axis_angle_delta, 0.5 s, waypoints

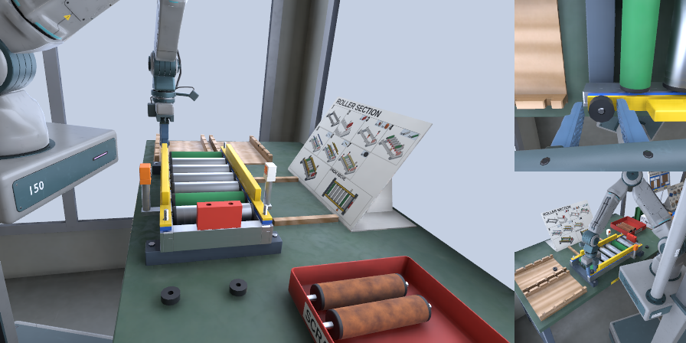R 237 360 95, -1 1 -100, 44 -90 -1, 39. Base. Camera 601 -544 367, -7 94 -34, 99 11 9

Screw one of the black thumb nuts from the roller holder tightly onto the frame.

position: 0.0 0.1 0.0; rotation: 0.01 -0.01 1.00 64.6
base: 0.0 0.0 0.0
